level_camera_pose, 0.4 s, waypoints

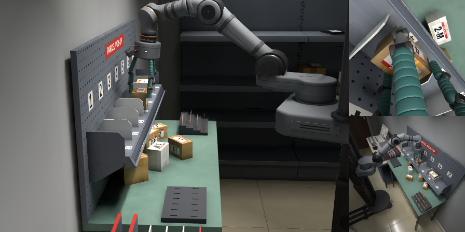R -124 428 1769, -11 99 0, 99 11 -4, 82. Camera 706, 0 29 96, 100 1 0
R469607692489599500599511496082

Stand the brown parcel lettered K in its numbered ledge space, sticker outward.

R466608692487599501599513493078
